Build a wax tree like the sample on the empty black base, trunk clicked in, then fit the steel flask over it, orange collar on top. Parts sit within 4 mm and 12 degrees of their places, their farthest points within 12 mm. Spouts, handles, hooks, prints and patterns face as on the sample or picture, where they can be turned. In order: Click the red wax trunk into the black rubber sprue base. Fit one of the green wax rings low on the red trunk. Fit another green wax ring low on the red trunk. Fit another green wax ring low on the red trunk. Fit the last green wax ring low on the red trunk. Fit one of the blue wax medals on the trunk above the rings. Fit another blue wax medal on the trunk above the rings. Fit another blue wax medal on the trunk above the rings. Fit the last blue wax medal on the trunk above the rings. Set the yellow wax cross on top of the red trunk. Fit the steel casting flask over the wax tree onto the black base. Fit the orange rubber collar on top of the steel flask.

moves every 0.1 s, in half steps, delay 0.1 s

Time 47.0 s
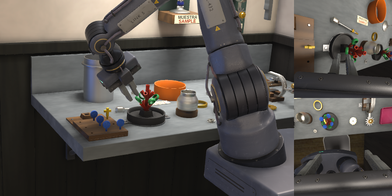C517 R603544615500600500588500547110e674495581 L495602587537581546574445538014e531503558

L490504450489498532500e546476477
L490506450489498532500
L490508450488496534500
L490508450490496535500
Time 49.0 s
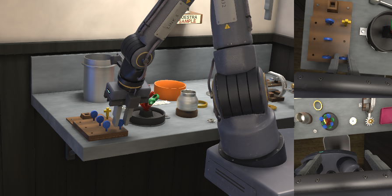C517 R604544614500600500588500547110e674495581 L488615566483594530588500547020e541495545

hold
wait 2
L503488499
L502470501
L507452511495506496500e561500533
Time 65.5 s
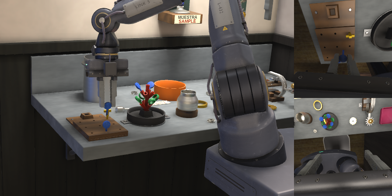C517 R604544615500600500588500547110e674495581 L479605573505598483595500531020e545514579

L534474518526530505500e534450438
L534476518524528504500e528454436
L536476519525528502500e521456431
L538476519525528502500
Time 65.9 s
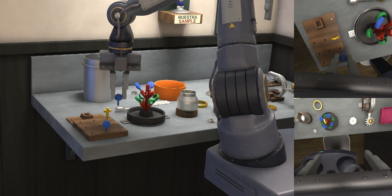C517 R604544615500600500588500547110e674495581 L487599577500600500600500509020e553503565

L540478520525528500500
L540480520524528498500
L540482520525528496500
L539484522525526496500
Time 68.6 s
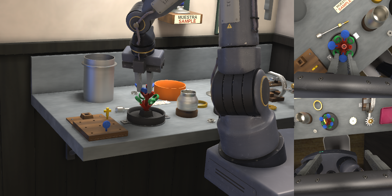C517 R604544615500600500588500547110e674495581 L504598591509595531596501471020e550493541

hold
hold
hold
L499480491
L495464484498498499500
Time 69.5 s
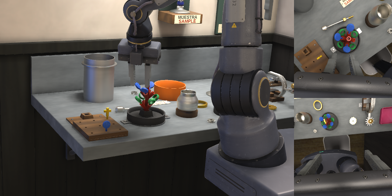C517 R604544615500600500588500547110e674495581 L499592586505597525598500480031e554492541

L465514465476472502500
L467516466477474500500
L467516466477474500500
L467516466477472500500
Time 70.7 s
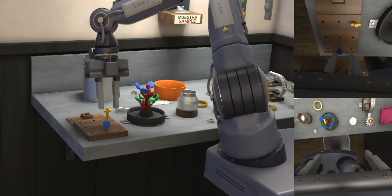C517 R604544615500600500588500547110e674495581 L479605565512596474591500541031e544514578

L495520484491490497500
L500520487
L501512492500498500500
L501502496e498508506
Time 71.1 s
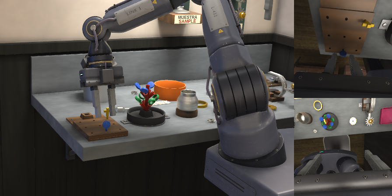C517 R604544615500600500588500547110e674495581 L478609562516594470588500547031e539519582

L501498498500500500500
hold
L503500499
L504514495
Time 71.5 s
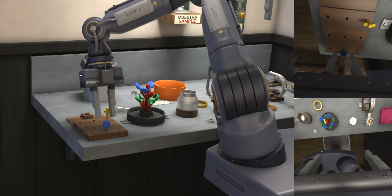C517 R604544615500600500588500547110e674495581 L478609562516594470588500547031e539520582

L505528491500500500469
L504528489
L505522491
L504512495
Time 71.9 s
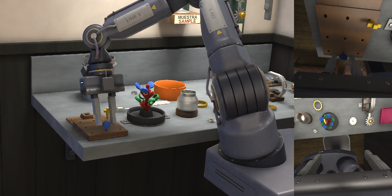C517 R604544615500600500588500547110e674495581 L479615560516594470588500547026e538521583

L503504497
hold
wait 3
L501488496
L504472499502498501500
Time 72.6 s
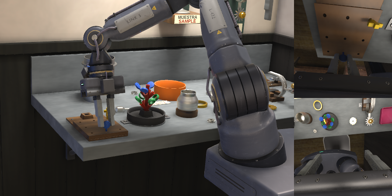C517 R604544615500600500588500547110e674495581 L479615560516594470588500547020e538521583

L518458510505492504500e530476487
L535454520511486506500e548468484
L549456529516480510500e563462477
L554462535519474513500e571462471
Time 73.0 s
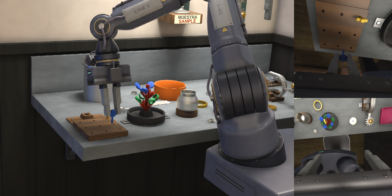C517 R604544615500600500588500547110e674495581 L484606563514596476584501554020e544516580

L555464538520472515500e579468472
L555466538520472515500e586474472
L555468538520472517500e591484474
L557468538517472518500e601496475
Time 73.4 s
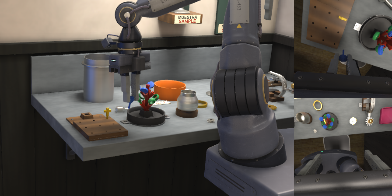C517 R604544615500600500588500547110e674495581 L496599572506600493571500570020e561509574

L555470538517472518500e604508478
L554472540516472520500
L554474541514472520500
L554476541512472521500
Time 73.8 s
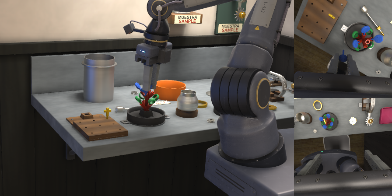C517 R604544615500600500588500547110e674495581 L508592581491599506554500584020e585510569

L548482544512472521500
L541490546510474520500
L520510541509476518500e562566510
L499526534508482515500
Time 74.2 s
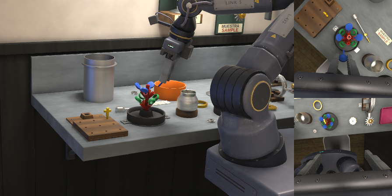C517 R604544615500600500588500547110e673495581 L518589591473596510536501593020e607522566

L485530520504490508500
L483522507501496503500
L489512501
hold
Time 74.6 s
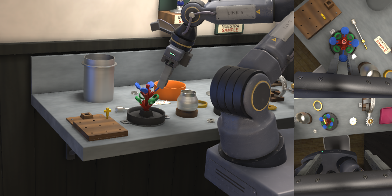C517 R604544615500600500588500547110e673495581 L515595595467594510529500596020e610529570

hold
hold
L496500499
L492504499
L489508501
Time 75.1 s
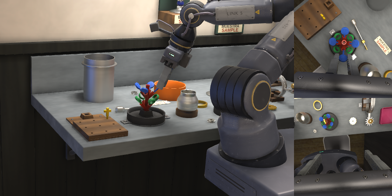C517 R604544615500600500588500547110e674495581 L515596595467594510529500596020e609529571

L489512502
L487514502
L486514504
L489512502
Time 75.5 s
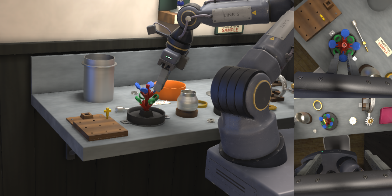C517 R604544615500600500588500547110e674495581 L513598596468594510529500596020e607529573

L491508501
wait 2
L496502499502500501511
L498500499
hold
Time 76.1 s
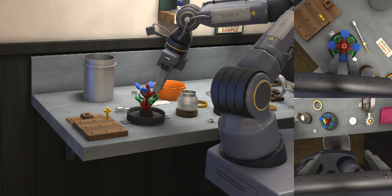C517 R604544615500600500588500547110e674495581 L513598596468594510529500596020e607529573

hold
L501500498
hold
hold
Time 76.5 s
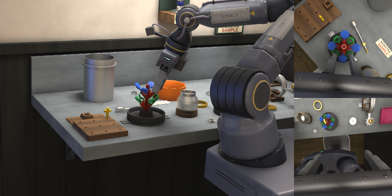C517 R604544615500600500588500547110e673495581 L513598596467594510529500596031e607529573

hold
L506480496
L509462492500502500500e509494486
L491456489497512495500e484472490
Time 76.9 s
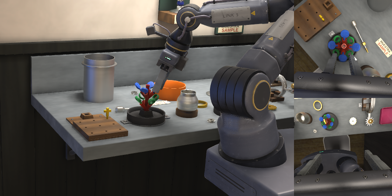C517 R604544615500600500588500547110e673495581 L513597596467594510529500596031e607529572

L469462485497522490500e448450499
L451478483496526488500e425440504
L443490483494530487500e411442506
L441502482493532489500e404452508
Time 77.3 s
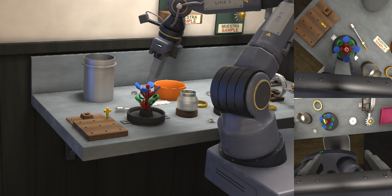C517 R604544615500600500588500547110e674495581 L508589593474596512542500591031e598519571

L443510483493532489500e403460507
L443518483491534489500e403470511
L444522483491534489500e405482512
L446528484491532490500
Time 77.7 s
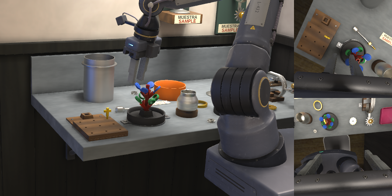C517 R604544615500600500588500547110e674495581 L495591590486598511563500578031e577511573

L451532483491532490500
L455534485490530492500
L458536486490530492500
L466536488491526495500
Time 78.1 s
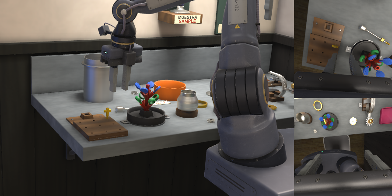C517 R604544615500600500588500547110e674495581 L484598587496600506580500560031e558510576

L474534489493520496500e459522520
L487530494494512498500e476520519
L495524496e486514510
L498512499e494506504
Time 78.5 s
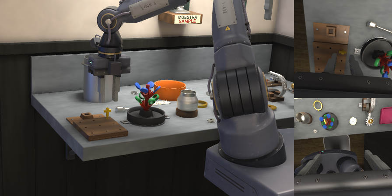C517 R603544615500600500588500547110e674495581 L478606585500600500588500547031e548514579

Le499502502
hold
hold
L501514498
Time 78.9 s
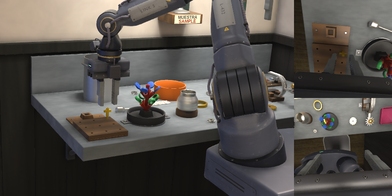C517 R604544615500600500588500547110e674495581 L478608585500600500588500547031e548515580

L501530498500500500469
L501532498
L501524498
L501514498
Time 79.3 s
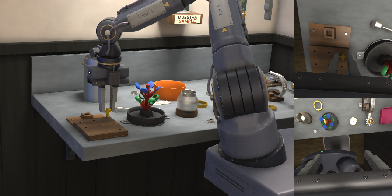C517 R604544615500600500588500547110e674495581 L477613585500600500588500547021e546516581

hold
hold
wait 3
L503498499
L503484499e510496497
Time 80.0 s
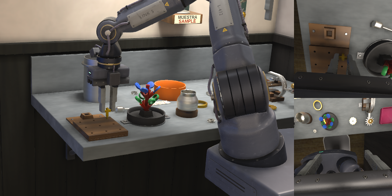C517 R604544615500600500588500547110e674495581 L477613585500600500588500547021e546516581

L508462501e522488493
L521444505e532478486
L538430513e549474481
L550426521e560476478
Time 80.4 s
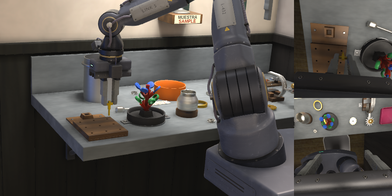C517 R603544615500600500588500547110e674495581 L480606586500600500588500547021e550514579

L559428524e565478476
L563434526e565482476
L567442527e565488478
L566450529e562494479
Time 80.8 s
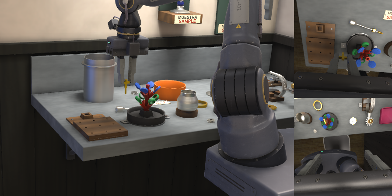C517 R604544615500600500588500547110e674495581 L492591592500600500588501547021e564509574

L561468525e552498484
L549488519e539502492
L528506512e522504499
L509516503e505506504
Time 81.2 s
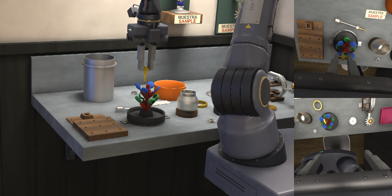C517 R604544615500600500588500547110e674495581 L505583597500600499588501547021e576508570

L503514499
hold
hold
L499498497
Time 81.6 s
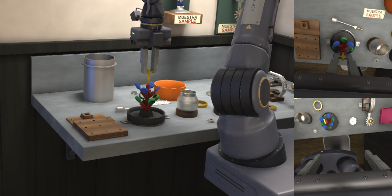C517 R604544615500600500588500547110e674495581 L506586598500600499588500547021e577509571

hold
hold
hold
L499500497
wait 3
L500502500504500501500
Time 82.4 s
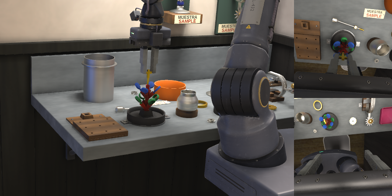C517 R604544615500600500588500547110e674495581 L506586598500600500588500547021e577509571

L500506500506502502500
L501512498
L501518498502500501500
L501518498
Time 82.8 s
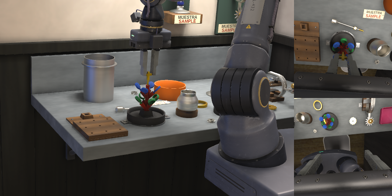C517 R604544615500600500588500547110e674495581 L506588598499600502589500546021e577508570

L501516498
L499510497
hold
hold
L501504498500500500510
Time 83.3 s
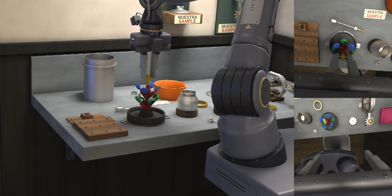C517 R604544615500600500588500547110e674495581 L506590598499600502589500547021e576509571

L499500497
hold
hold
hold
hold
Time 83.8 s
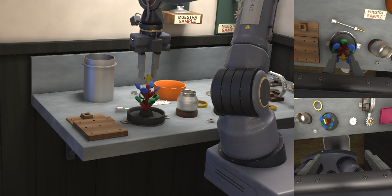C517 R604544615500600500588500547110e673495581 L505590598499600502588500547031e576509571

hold
hold
L501480498
L497462501e506496494
L480456523503498503500e492502506
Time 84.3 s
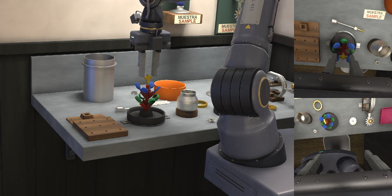C517 R604544615500600500588500547110e674495581 L505587598499600502589500546031e577508570

L458462549509494505540e470506519
L441474567513494506540e456512529
L432482576515492507540e448518535
L431488580514492509540e445524536
